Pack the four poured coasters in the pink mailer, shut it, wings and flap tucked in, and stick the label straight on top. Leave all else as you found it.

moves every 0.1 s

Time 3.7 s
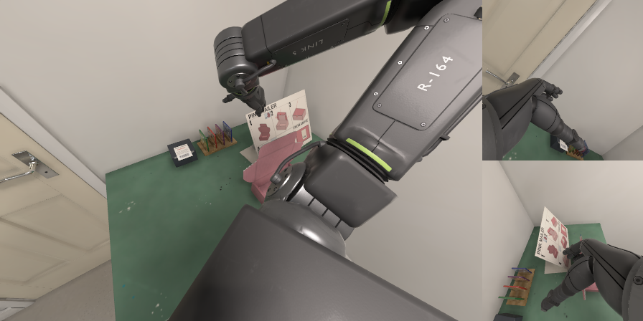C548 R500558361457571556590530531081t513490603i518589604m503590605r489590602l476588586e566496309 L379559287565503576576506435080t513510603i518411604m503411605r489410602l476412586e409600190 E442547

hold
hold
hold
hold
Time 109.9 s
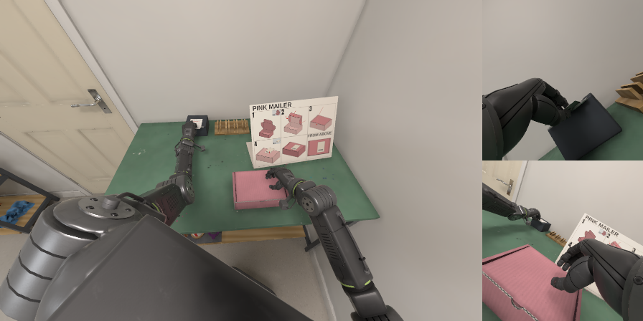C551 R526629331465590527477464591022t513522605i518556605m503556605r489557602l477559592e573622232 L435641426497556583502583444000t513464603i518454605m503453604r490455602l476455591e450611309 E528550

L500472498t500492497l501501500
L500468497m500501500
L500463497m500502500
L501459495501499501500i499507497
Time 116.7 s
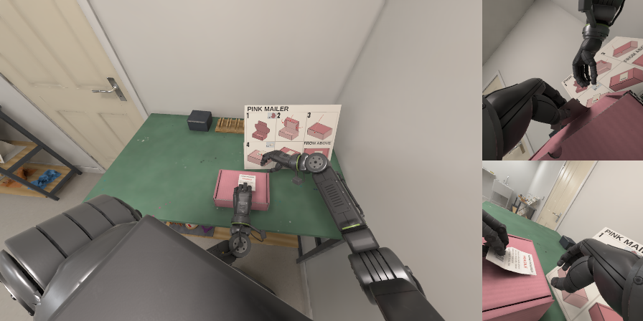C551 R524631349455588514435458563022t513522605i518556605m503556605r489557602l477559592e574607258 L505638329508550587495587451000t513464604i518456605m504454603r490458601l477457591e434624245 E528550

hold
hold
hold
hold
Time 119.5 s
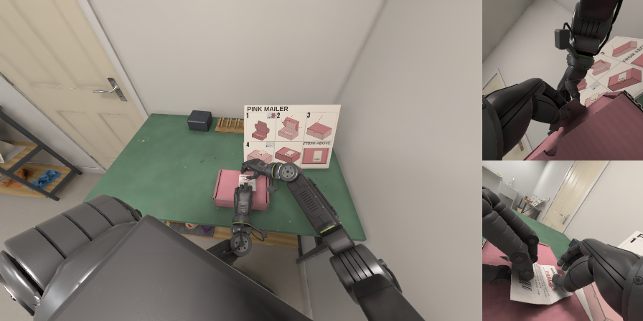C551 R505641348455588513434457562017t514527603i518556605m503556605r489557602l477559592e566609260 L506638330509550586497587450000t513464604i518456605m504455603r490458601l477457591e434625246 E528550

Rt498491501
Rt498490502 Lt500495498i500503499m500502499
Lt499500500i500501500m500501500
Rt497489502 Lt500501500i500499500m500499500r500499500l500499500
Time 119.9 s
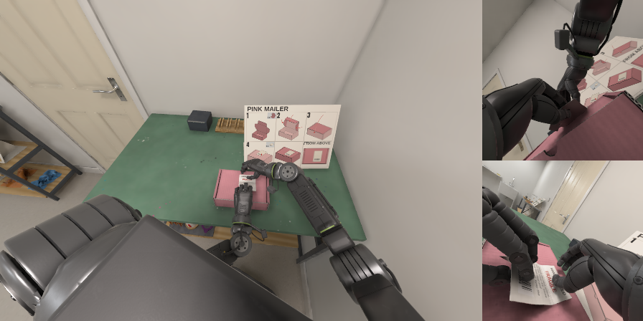C551 R505641348455589513434457562018t514526603i518556605m503556605r489557602l477559592e566609260 L506638330509550586497587450000t513465604i518455605m504455604r490458601l477457591e435625246 E528550

Rt497488502 Lt500502500i500498500m500498500r500498500l500498500
Rt497487502 L499499500t500502500i500497500m500497500r500497500l500497500
Rt497486502 Lt500503500i500497500m500496500r500496500l500496500
L499499500496500501500t500510500i500493500m500492501r500491500l500490500
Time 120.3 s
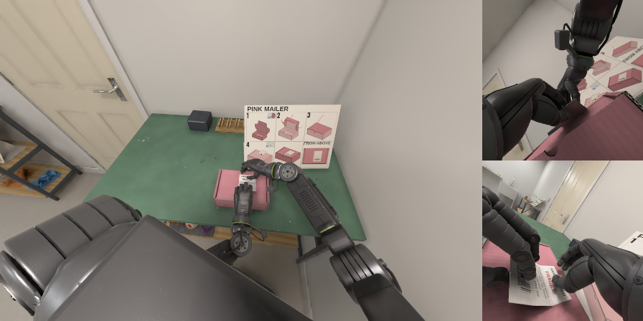C551 R505641348455588513434457561018t513526603i518556605m503556605r489557602l477559592e566609260 L506638330509550586497587450003t513467604i518452605m504452604r490455601l477454591e435625246 E528550

Rt497485502 L499498501488500501500t500511499m500494501r500491501e498500499
Rt496484503 L500498502481500502500t499510499l500492500e498500502
L500497502478500502500t499507499i500498500m500499501e497500506
Rt496483502 L500497500476500502500t498504500e500501506
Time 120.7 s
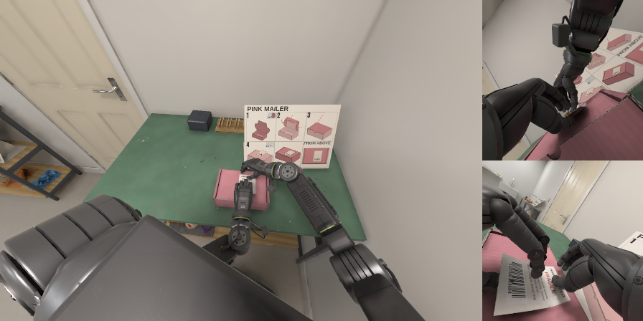C551 R504640348455588513434457561019t513525604i518556605m503556605r489557602l477559592e566609260 L506638330508564577495577436019t514478604i518446605m504446605r490446602l477444591e434625247 E528550

L500497499476500502500e503502507
Rt496482501 L500497496476500502500
L500496494479501502500t499498500e506503506
Rt496481501 L500493488483501502500t500496500
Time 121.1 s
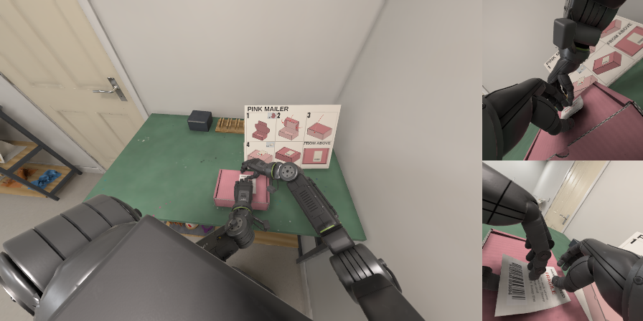C551 R505640348455588513434457561019t513525604i518556605m503556605r489557602l477559592e566609261 L506638329506582557494557418021t512480604i518446605m504446605r490446602l477444591e436625249 E528550

L499489480
Rt496480501 L489487478499500500500
L474486484509500499500
R500501499t496480501 L461487492516500499500
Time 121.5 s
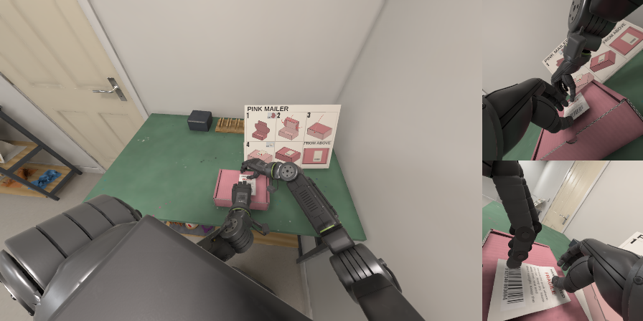C551 R504640348455588513434457561020t513524604i518556605m503556605r489557602l477559592e566609261 L503634323506585553493553416018t512476604i518446605m504446605r490446602l477444591e432624245 E528550

R499492499t496479501 L453487497520500499500e445473491
R498488492t496479501 L452487498521500498500e444469494
R498490477 L451487498522500498500e446466497
R498497470t499492500 L452487497522500498500e451464499
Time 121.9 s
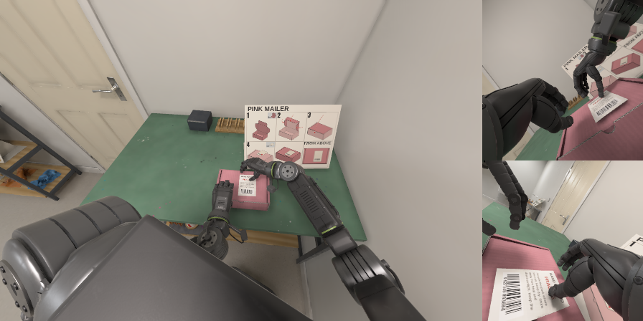C551 R504637345456589513434458562038t509506605i518556605m503556605r489557602l477559592e568610258 L487629322508571570495571429018t512476604i518446605m504446605r490446602l477444591e414614241 E528550

R499505474t502506500 L452487497522500498500e455463502
R500510485t503515500 L460489497518500499500
R501514493t503516499 L475493499512500499500
R501513498t503512499
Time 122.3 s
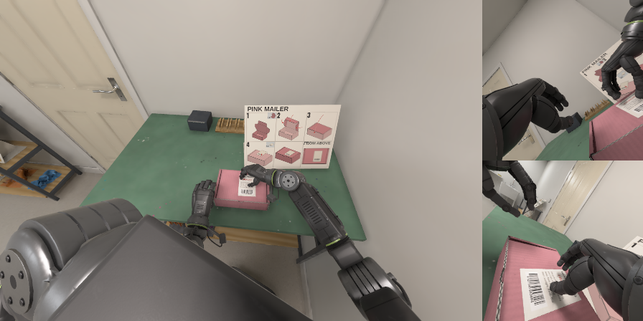C551 R504640339455589513434457562026t511518605i518556605m503556605r489557602l477559592e570613254 L474625323509554583496584446018t512476604i518446605m504446605r490446602l477444591e402604243 E528550

Rt502507499
hold
Rt500498501
Rt499495501
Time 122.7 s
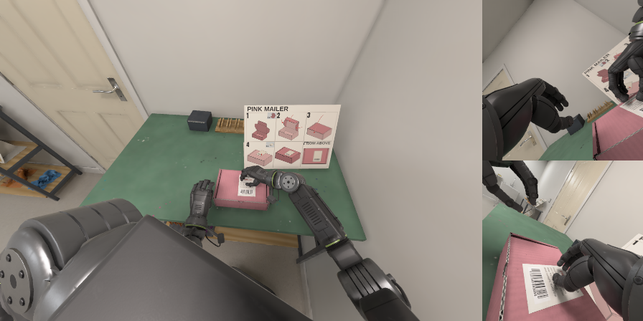C551 R504641339455589513434457562015t514529603i518556605m503556605r489557602l477559592e570613253 L473625323509553584496585447018t512476604i518446605m504446605r490446602l477444591e401603243 E528550

Rt499493502
Rt498492502
Rt498491502
Rt498490502
Rt498489502
Rt497488502
Rt497487502
R499498499t497486503
R499490499t497485503
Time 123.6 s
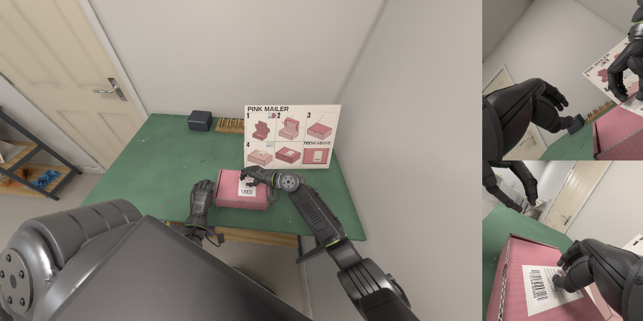C551 R504641339455588513434457562018t513526603i518556605m503556605r489557602l477559592e570613254 L473625323509553584496585447018t512476604i518446605m504446605r490446602l477444591e401603243 E528550

R498486492t497485502
R498489478t498488501
R497496471t500499500
R499505475t502507499
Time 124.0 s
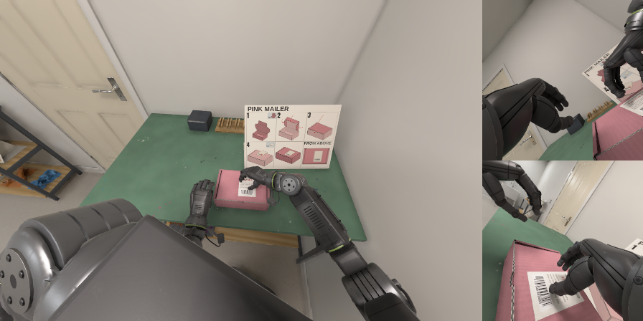C551 R503638334456589513434458562032t510512606i518556605m503556605r489557602l477559592e572614249 L473625322509553584496585447018t512476604i518446605m504446605r490446602l477444591e401603242 E528550

R500511486t502509499
R501514494t502507499
R502512498
Rt500501500
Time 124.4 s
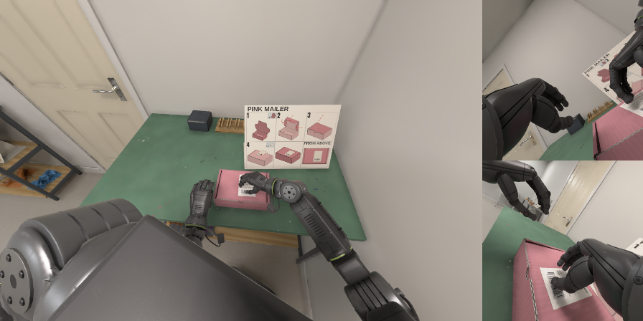C551 R503641331455588513434457561020t513524604i518556605m503556605r489557602l477559592e573616247 L473625323509553584496585447018t512476604i518446605m504446605r490446602l477444591e401603243 E528550

hold
Rt499496501
Rt498494501
Rt498493501
Rt498492502
Rt498491502
hold
Rt497490502
Rt497489502
Rt497488502
Rt497488502
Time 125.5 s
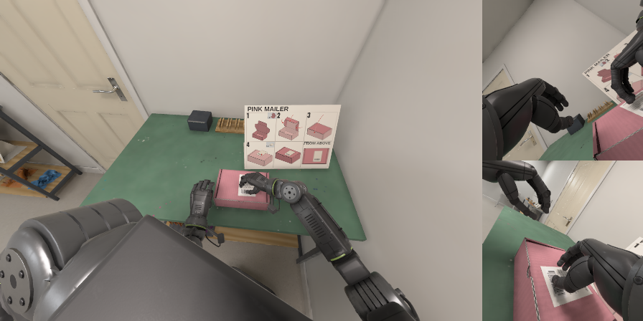C551 R503641331455588513434457562019t513525604i518556605m503556605r489557602l477559592e573616247 L473625323509553584496585447018t512476604i518446605m504446605r490446602l477444591e401603243 E528550

Rt497487502
L501500501
Rt497486502
hold
Rt496485502
hold
Rt496484502
hold
R500503500t496480501i500503500m500503500r500503500l500503500 L500500501t500504500i500496500m500496500r499495500l500496500
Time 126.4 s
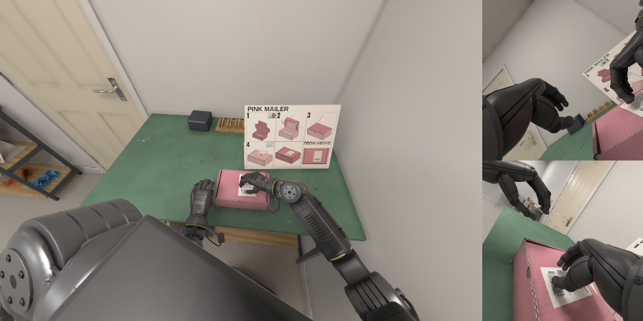C551 R503641331455588513434457561020t513524605i518557605m503557605r489557602l477559592e573616247 L473625323509553584496585447018t512476604i518446605m504446605r490446602l477443591e401604243 E528550

R500489500t497473499i500509500m500509500r500508500l500508500 L496500504t500509500i500490500m500490500r499490500l500491500
R500473499t497465497i500514500m500514500r500512500l500514500 L491500507t500514500i500485500m500485500r500486500l500486500
R501462499t498465495i500512500m500512500r500512500 L488499509t500514500i500486500m500486500r500488500l500487500
R501456499t500489498 L487499509r500491500
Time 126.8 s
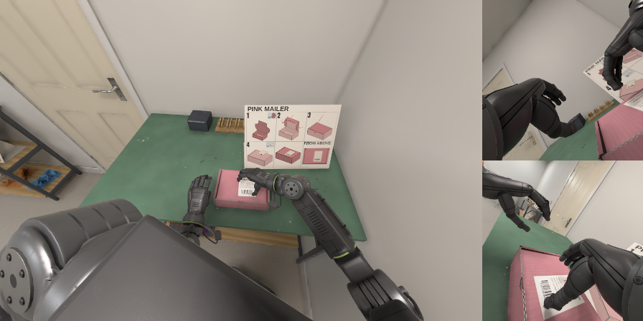C551 R503632331455589513434458562068t510490602i518570605m503570605r489570602l477573592e574615248 L470625325509553584496585447048t512491604i518430605m504430605r489431602l477428592e400602244 E528550

R500457499t502510501l500502499 L486499509
R500458498t502516503 L486499509
R500459498t502513501 L486499509l500499500
R500462499 L487499509
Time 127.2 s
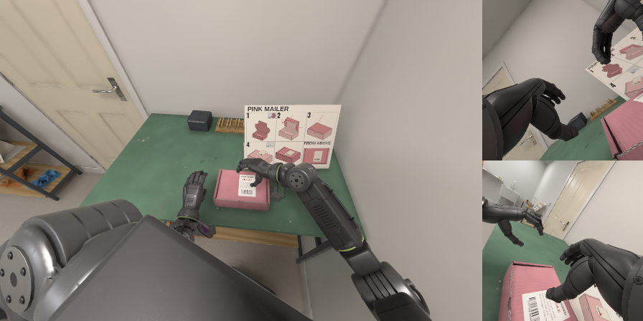C551 R503619331456589513434458562054t512505604i518572605m503572605r489572602l477574591e577611251 L466625329510553584496585447053t512494604i518428605m504428605r489428602l477426591e397599246 E528550

R500473499 L491499506
R500485498t500501500
hold
hold
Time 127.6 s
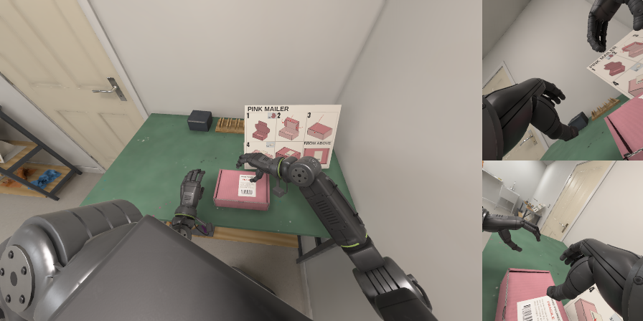C551 R503613331455589513434457562053t513507604i518572605m503572605r489572602l477574591e577609253 L464625330509553584496585447053t512494604i518428605m504428605r489428602l477425591e395598247 E528550

hold
hold
L500500499
hold
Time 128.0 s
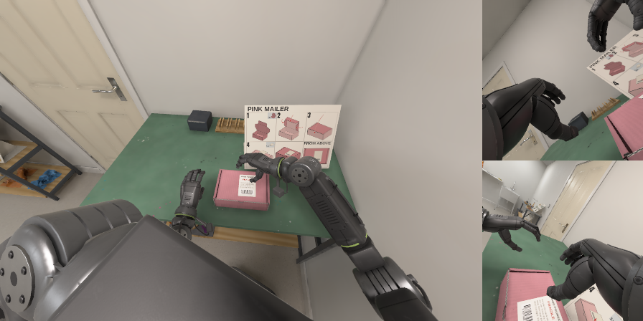C551 R503614331455588513434457562053t513507604i518572605m503572605r489572602l477574591e577610253 L464625330509553584496585447053t512494604i518428605m504428605r489428602l477425591e395598247 E528550

hold
hold
hold
hold
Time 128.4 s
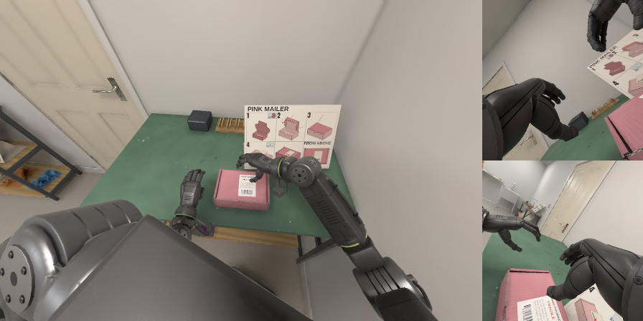C551 R503614331455588513434457562053t513507604i518572605m503572605r489572602l477574591e577610253 L464625330509553584496585447053t512494604i518428605m504428605r489428602l477425591e395598247 E528550

done
